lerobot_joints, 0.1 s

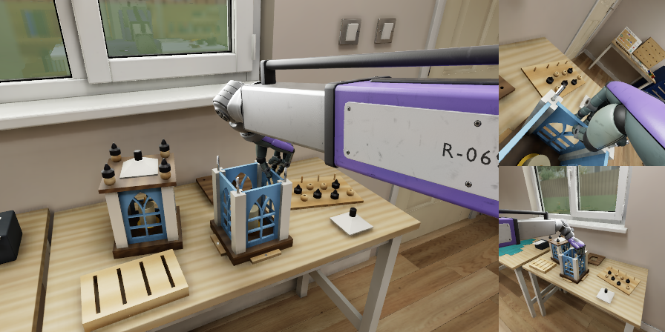R joints -8 81 190 -38 -82 97, 740 -18 180, 2 -1 -100, 13 -99 2, 0, tips 14 40 122, 23 56 122, 3 55 122, -8 28 70, -16 29 61. Torso joints 708. Base. Camera 107 312 550, 82 -35 -44, -38 -92 1
{"j1.pos": -8.1, "j2.pos": 80.7, "j3.pos": 190.3, "j4.pos": -38.4, "j5.pos": -82.0, "j6.pos": 97.1, "grip.pos": 0, "thumb_x.pos": 14.5, "thumb_y.pos": 40.3, "thumb_z.pos": 121.6, "index_x.pos": 23.1, "index_y.pos": 56.4, "index_z.pos": 121.6, "middle_x.pos": 3.1, "middle_y.pos": 55.0, "middle_z.pos": 122.5, "ring_x.pos": -8.0, "ring_y.pos": 28.5, "ring_z.pos": 69.9, "little_x.pos": -15.9, "little_y.pos": 29.2, "little_z.pos": 61.4, "t1.pos": 707.7, "forward.pos": 0.0, "left.pos": 0.0, "turn_left.pos": 0.0}

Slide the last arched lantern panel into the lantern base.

{"j1.pos": -8.1, "j2.pos": 80.5, "j3.pos": 190.1, "j4.pos": -38.4, "j5.pos": -81.9, "j6.pos": 97.1, "grip.pos": 0, "thumb_x.pos": 18.8, "thumb_y.pos": 64.1, "thumb_z.pos": 109.3, "index_x.pos": 21.3, "index_y.pos": 45.6, "index_z.pos": 117.9, "middle_x.pos": 5.4, "middle_y.pos": 42.6, "middle_z.pos": 115.5, "ring_x.pos": -8.5, "ring_y.pos": 28.2, "ring_z.pos": 67.4, "little_x.pos": -15.0, "little_y.pos": 29.5, "little_z.pos": 63.8, "t1.pos": 707.8, "forward.pos": 0.0, "left.pos": 0.0, "turn_left.pos": 0.0}
